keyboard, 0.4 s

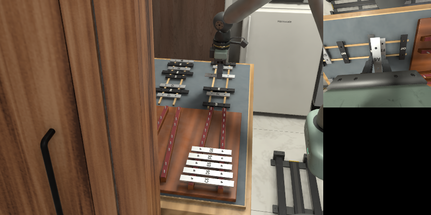R 217 750 1439, -1 100 0, -20 0 -98, 24. Base. Camera 1714, -2 53 85, 100 3 0

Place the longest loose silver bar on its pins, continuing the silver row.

> a16 r1 s91 x3
